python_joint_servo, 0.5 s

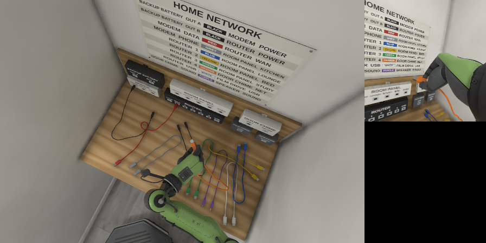R joints 10 70 135 -106 99, 460 -482 1212, 59 -41 -69, 8 -82 56, 3, tips 17 34 125, 16 59 125, 7 45 63, -10 43 56. Torso joints 748. Base. Camera 298 -400 2063, 30 -7 -95, -25 -97 -1
arm.servo_j([0.170, 1.225, 2.355, -1.854, 1.729])
arm.gripper.move(0.003)
arm.move_thumb(0.017, 0.034, 0.125)
arm.move_index(0.016, 0.059, 0.125)
arm.move_middle(0.007, 0.045, 0.063)
arm.move_ring(-0.010, 0.043, 0.056)
torso.move(0.748)
base.move(0.000, 0.000, 0.000)

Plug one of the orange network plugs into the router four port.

arm.servo_j([0.171, 1.228, 2.365, -1.864, 1.731])
arm.gripper.move(0.000)
arm.move_thumb(0.016, 0.049, 0.120)
arm.move_index(0.018, 0.045, 0.120)
arm.move_middle(0.006, 0.045, 0.063)
arm.move_ring(-0.010, 0.042, 0.056)
base.move(0.097, 0.008, 0.169)
